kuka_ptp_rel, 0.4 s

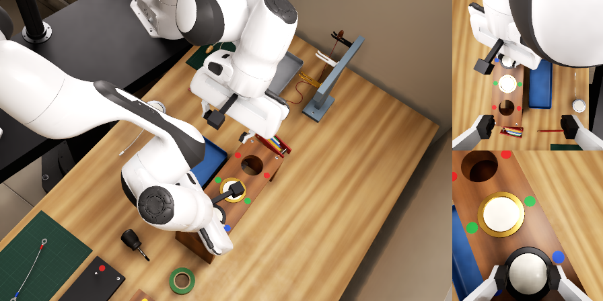R joints 15 26 11 109 38 31 98, 669 -44 138, 13 49 -86, 97 -25 0, 46. L joints 48 -1 -21 118 26 49 -65, 575 55 321, 10 -42 -90, -97 -23 0, 80. Camera 865 -366 1221, -24 38 -89, 68 72 12

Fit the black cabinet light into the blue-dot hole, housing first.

R: PTP_REL {A1 -2.48, A2 -9.48, A3 -1.07, A4 3.16, A5 0.07, A6 6.97, A7 0.30}
R: GRIP(73.7)
L: PTP_REL {A1 0.01, A2 -0.06, A3 0.02, A4 0.05, A5 -0.05, A6 -0.02, A7 0.05}
